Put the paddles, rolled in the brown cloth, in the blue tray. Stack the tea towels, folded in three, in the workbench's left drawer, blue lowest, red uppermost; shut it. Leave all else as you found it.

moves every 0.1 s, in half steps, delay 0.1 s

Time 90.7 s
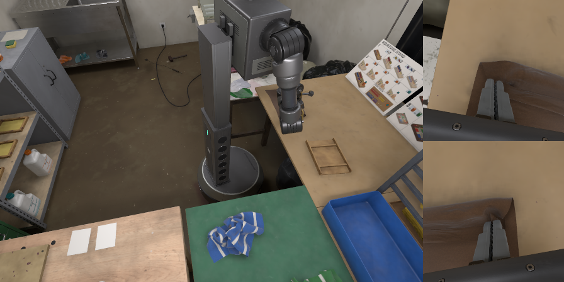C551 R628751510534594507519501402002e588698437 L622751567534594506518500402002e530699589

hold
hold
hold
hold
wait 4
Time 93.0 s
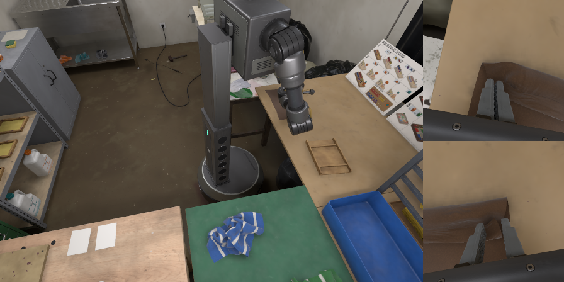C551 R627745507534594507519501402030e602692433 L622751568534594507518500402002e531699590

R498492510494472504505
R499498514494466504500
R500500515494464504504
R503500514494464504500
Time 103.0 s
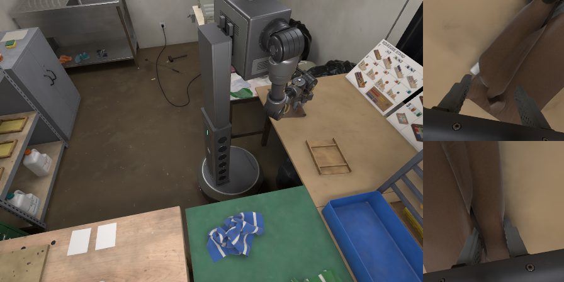C551 R631753522499600508600501508031e575700465 L625743559510599488411504455066e543698562

L499498497500510500500
L502500494503522503500
L504500495503522503500
hold
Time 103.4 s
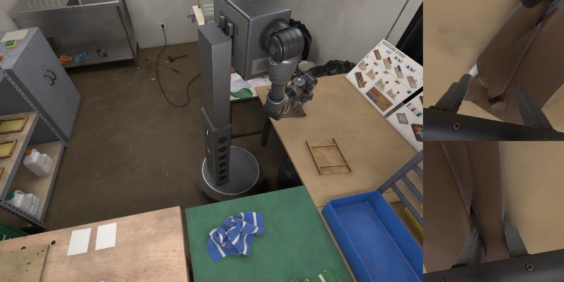C551 R631753522499600508600500508031e575700465 L625743558508599488407503462070e544697563

Le506498507
L499500497500506500504
L502500494503520503500
L502500494503524503500
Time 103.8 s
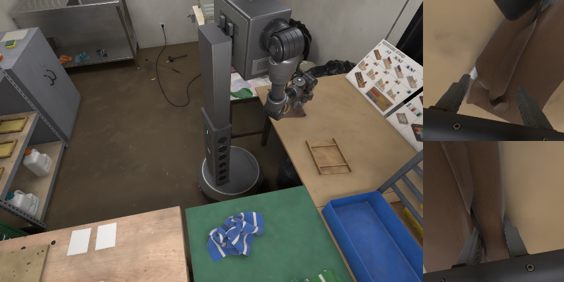C551 R631753522499600508600500508031e575700465 L625743558507599488405503469070e546697564

hold
L501500498e508498507
L501498498500504500504e513496510
L501498496501518503500e513496505
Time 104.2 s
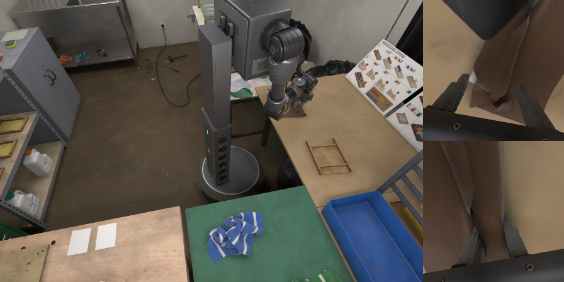C551 R631753522499600508600501508031e575700465 L626743557504599489402502479074e548696565

L502500494503524503500
L501500496503516503500
hold
hold
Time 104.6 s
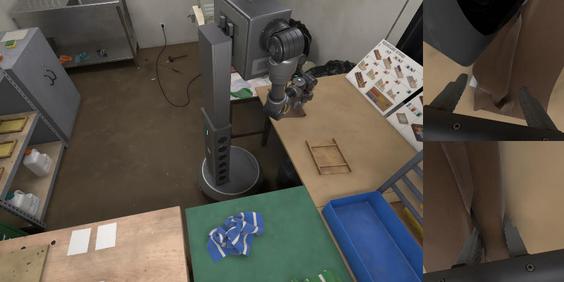C551 R631753522499600508600501508031e575700465 L626743556501600490400500492078e550696566

hold
hold
L501500498
hold
hold
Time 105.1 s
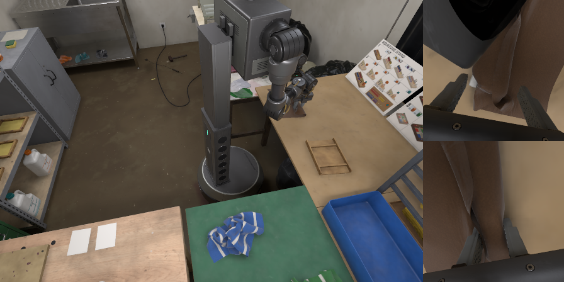C551 R631753522499600508600500508031e575700465 L626743556501600490400500492078e550696566

R500500500500500500505
L499500502500500500503
L503506503504502500500
L505512504511502500506
L506514507513500501500
L506514507513500501500
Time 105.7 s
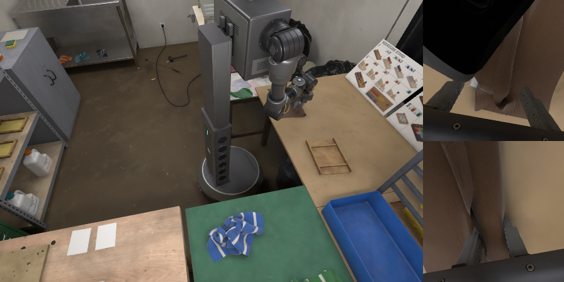C551 R631753522499600508600500508030e575700465 L626744556501600494400500493084e551695567

L503518503
L499524502
L500526500
L501526498500500500497
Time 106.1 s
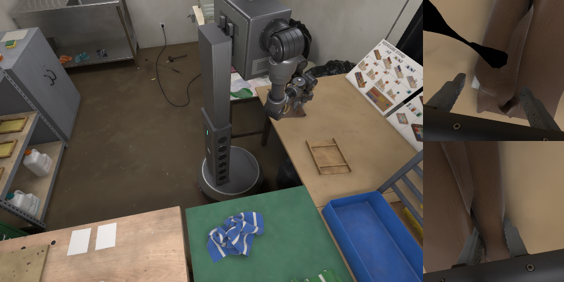C551 R631753522499600508600501508030e575700465 L627749557500600500400500493084e552695568

L501516498
L502506501
L504500501500500500497
hold
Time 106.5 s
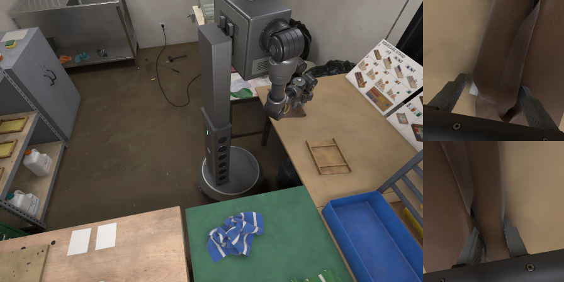C551 R631753522499600508600500508030e575700465 L628752557500600500400500493081e552695566

L500498500500500500497
hold
L498500499500500500497
hold
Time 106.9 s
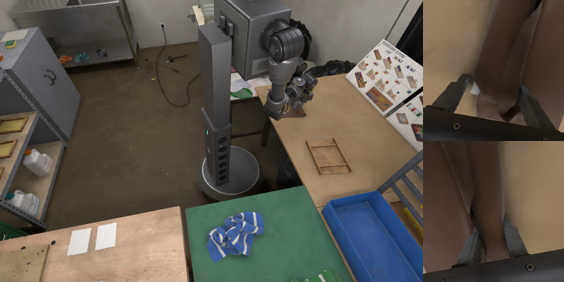C551 R631753522499600508600500508030e575700465 L628752557500600500400500493072e552695566

L500500500500500500497
hold
L500500500500500500497
hold
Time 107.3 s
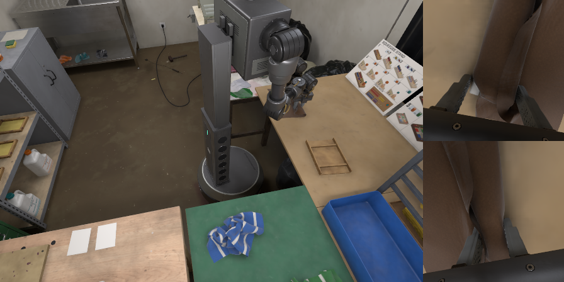C551 R631753522499600508600500508030e575700465 L628752557500600500400500493069e552695566

hold
L500500500500500500497
hold
L500500500500500500497
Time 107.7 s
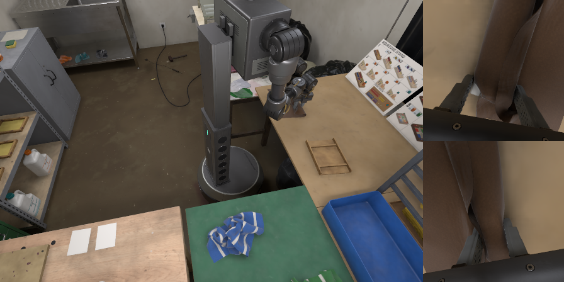C551 R631753522499600508600501508030e575700465 L628752557500600500400500493063e552695566

hold
L500500500500500500497
hold
L500500500500500500497
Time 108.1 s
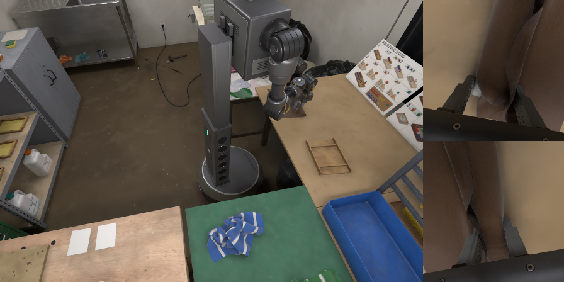C551 R631753522499600508600500508030e575700465 L628752557500600500400500493057e552695566

hold
L500500500500500500497
hold
L500500500501500498497
hold
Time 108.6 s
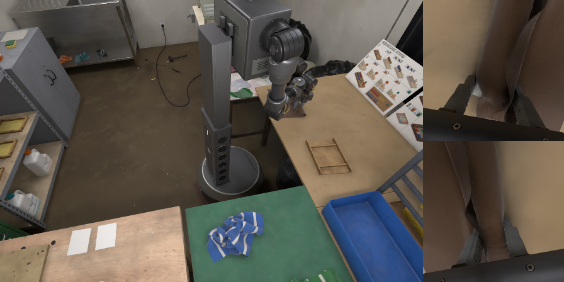C551 R631753522499600508600500508031e575700465 L628752557500600500400500493055e552695566

L500500500500500500497
hold
L500498500500500500497
hold
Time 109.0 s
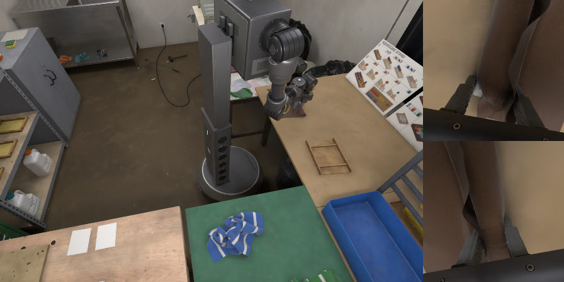C551 R631753522499600508600500508031e575700465 L628752557500600500400500493055e552695566

L500500500500500500497
hold
L500500500500500500497
hold
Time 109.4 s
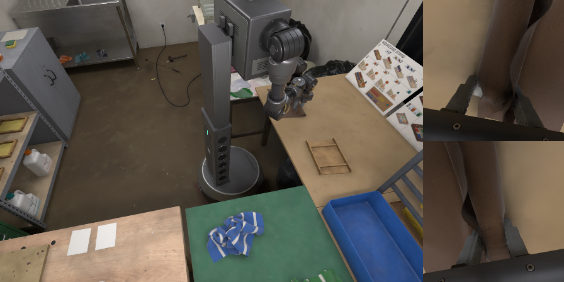C551 R631753522499600508600500508031e575700465 L628752557500600500400500493053e552695566

L500500500500500500497
hold
R500498500500500500505 L500500500500500500497
hold
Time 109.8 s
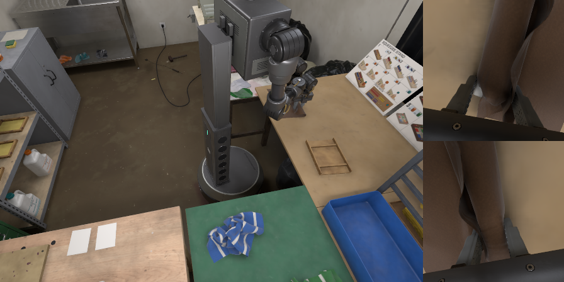C551 R631753522499600508600500508032e575700465 L628752557500600500400500493052e553695566

L500500500500500500497
hold
L498500499500500500497
hold
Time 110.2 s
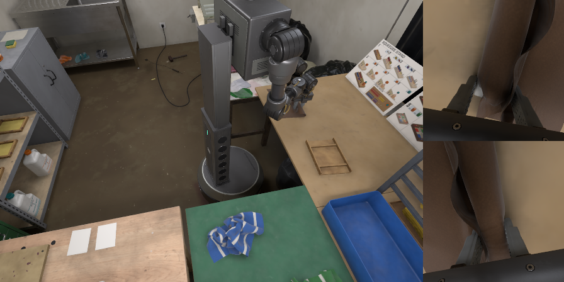C551 R631753522499600508600500508032e575700465 L628752557500600500400500493051e553695566

L500500500500500500497
hold
R500500500500500500505 L500500500500502500497
hold
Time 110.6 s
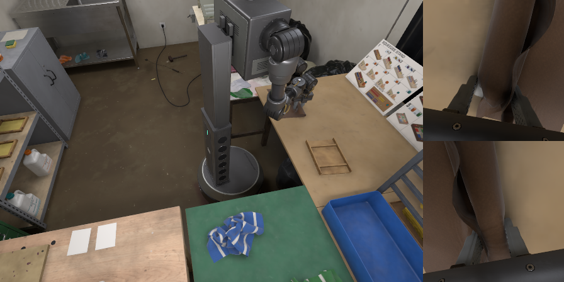C551 R631753522499600508600500508032e575700465 L628752557500600500400500493050e553695566

L500500500500500500497
hold
L500500500501500498497
hold
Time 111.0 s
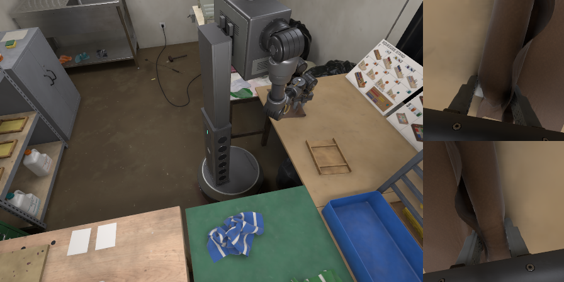C551 R631753522499600508600500508033e575700465 L628752557500600500400500493049e552695566

L498500499500500500497
hold
L500498500500500500497
hold
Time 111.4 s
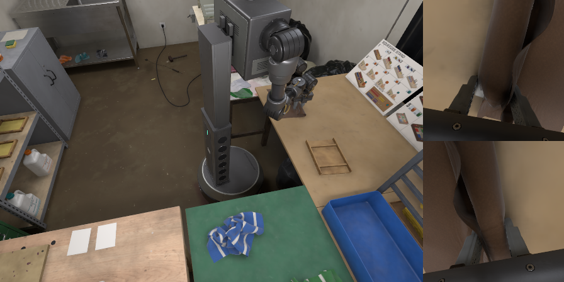C551 R631753522499600508600500508033e575700465 L628752557500600500400500493048e552695566

R500500500500500500505
L500500500500500500497
hold
L500500500500500500497
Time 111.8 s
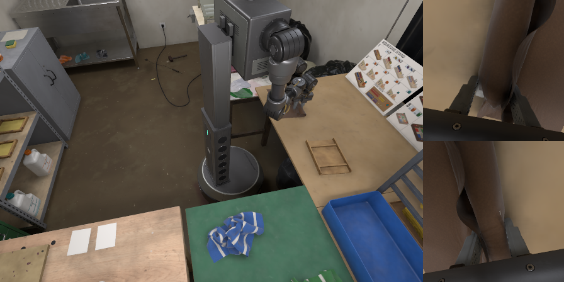C551 R631753522499600508600500508033e575700465 L628752557500600500400500493048e552695566

L500500500500500500496
hold
R498498499500500500505
hold
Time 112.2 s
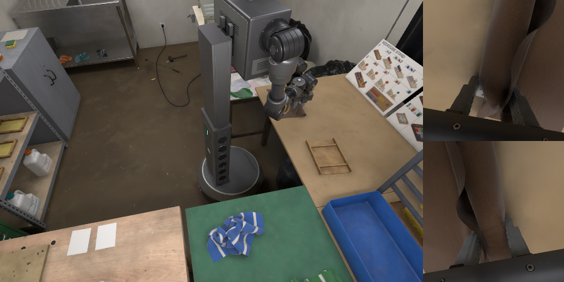C551 R631753522499600508600500508034e575700465 L628752557500600500400500493046e553695566

R500500500
hold
hold
R500504500499500502505
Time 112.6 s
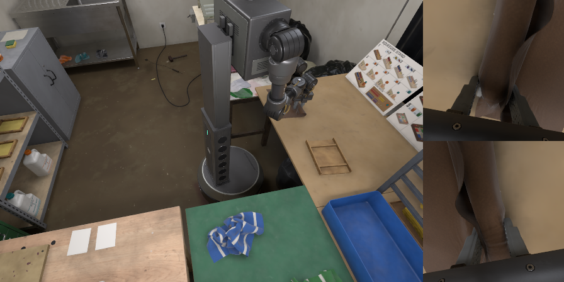C551 R631752522500600508600500509032e575700465 L628752557500600500400500493045e553695566

hold
R498504499500500500505
R498502499500500500505
R498502499499502502505
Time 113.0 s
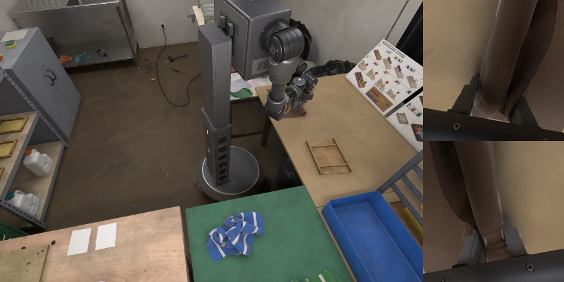C551 R631752522499600508600500509029e575700465 L628752557500600500400500493044e553695566

hold
hold
R500502500500500500500
hold
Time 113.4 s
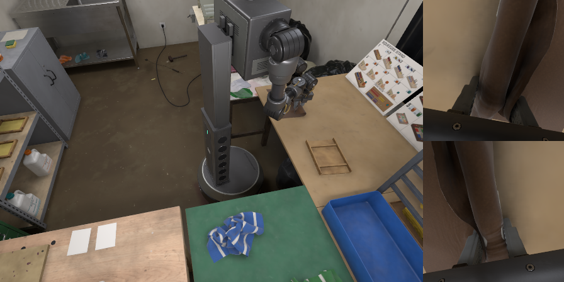C551 R631752522499600508600501508029e575700465 L628752557500600500400500493044e552695566

hold
hold
hold
hold
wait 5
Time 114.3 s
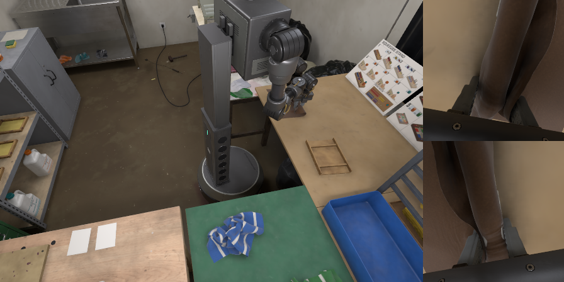C551 R631752522499600508600500509029e575700465 L628752557500600500400500493044e552695566

hold
hold
hold
hold
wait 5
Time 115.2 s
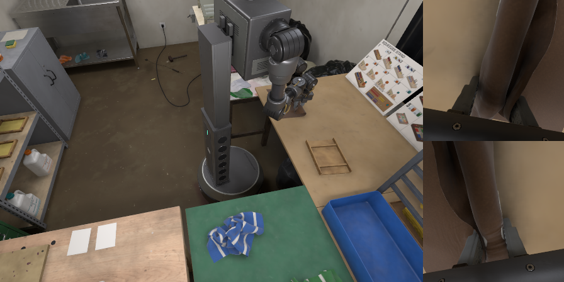C551 R631752522499600508600500509029e575700465 L628752557500600500400500493044e553695566

hold
hold
hold
hold
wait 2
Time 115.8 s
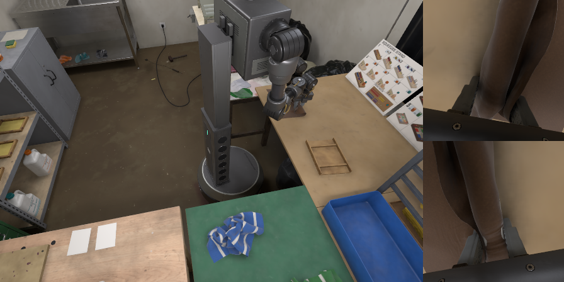C551 R631752522499600508600500509029e575700465 L628752557500600500400500493044e553695566

hold
hold
hold
R500502500500502500508 L500500500500500500497
L500500500500500500496
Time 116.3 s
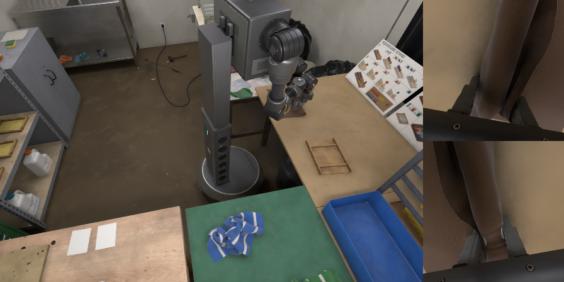C551 R631752522499600508600500509029e575700465 L628752557500600500400500493044e552695566

L500500500500500500508
L500500500500500500497
R500502500500500500500
hold
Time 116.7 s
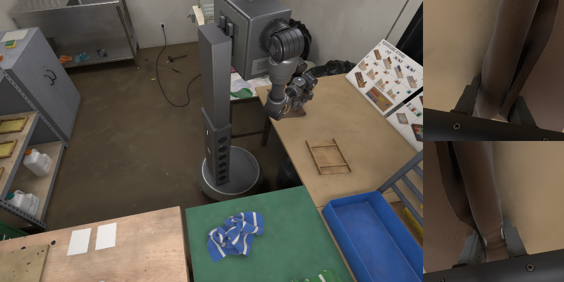C551 R631752522499600508600500508029e575700465 L628752557500600500400500493039e552695566

L500500500500500500497
hold
hold
hold
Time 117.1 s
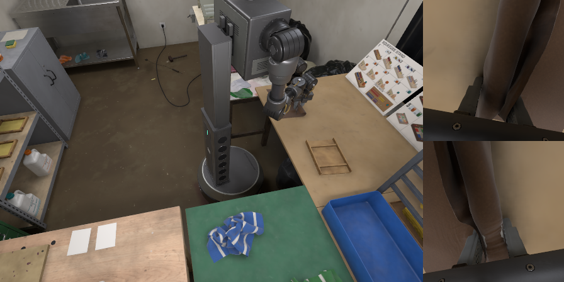C551 R631752522499600508600500509029e575700465 L628752557500600500400500493034e552695566

L498500499500500500497
L498500499500500500508
L500500500500500500497
hold
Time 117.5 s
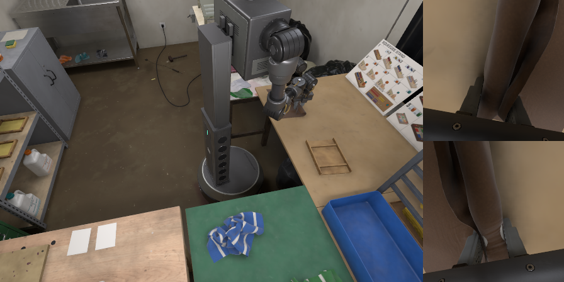C551 R631752522499600508600500509029e575700465 L628752557500600500400500493032e552695566

hold
L500500500500500500497
hold
L500500500500500500497
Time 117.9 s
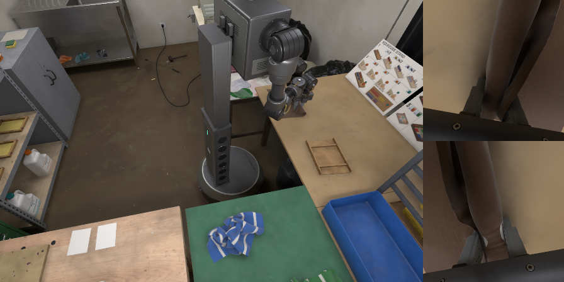C551 R631753522499600508600500509029e575700465 L628752557500600500400500493026e552695566

hold
L500500500500500500497
hold
L498500499500500500497
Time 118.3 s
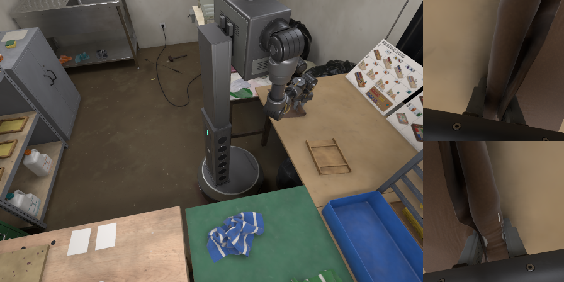C551 R631752522499600508600500509029e575700465 L628752557500600500400500493021e552695566

hold
L500502500
hold
hold
